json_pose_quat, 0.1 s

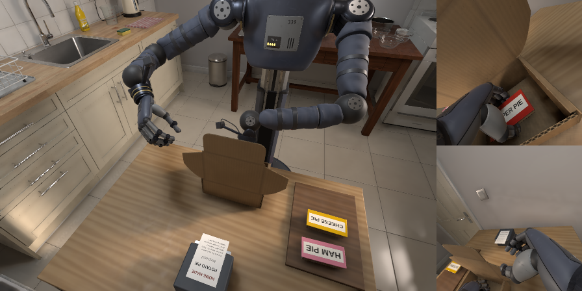R 571 -264 257, 7 82 -57, 100 -9 0, 26, tips 15 26 124, 21 68 125, 4 68 125, -12 69 122, -28 70 109. L 513 -83 23, 0 0 -100, -100 9 0, 47, tips 16 -15 125, 21 -77 125, 4 -76 125, -13 -75 121, -28 -79 109. Camera 1024 -12 680, -70 -18 -69, -24 97 -1
{"right": {"position": [0.571, -0.264, 0.257], "rotation": [0.311, -0.653, -0.600, -0.341], "gripper": 0.026, "thumb": [0.015, 0.026, 0.124], "index": [0.021, 0.068, 0.125], "middle": [0.004, 0.068, 0.125], "ring": [-0.012, 0.069, 0.122], "little": [-0.028, 0.070, 0.109]}, "left": {"position": [0.513, -0.083, 0.023], "rotation": [0.000, 0.676, -0.737, -0.001], "gripper": 0.047, "thumb": [0.016, -0.015, 0.125], "index": [0.021, -0.077, 0.125], "middle": [0.004, -0.076, 0.125], "ring": [-0.013, -0.075, 0.121], "little": [-0.028, -0.079, 0.109]}}

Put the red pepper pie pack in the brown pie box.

{"right": {"thumb": [0.015, 0.025, 0.124], "index": [0.021, 0.067, 0.125]}, "left": {"position": [0.513, -0.083, 0.021], "rotation": [0.000, 0.676, -0.737, 0.000], "gripper": 0.032, "thumb": [0.016, -0.018, 0.125], "index": [0.021, -0.076, 0.125], "middle": [0.004, -0.075, 0.125], "ring": [-0.012, -0.074, 0.122]}}
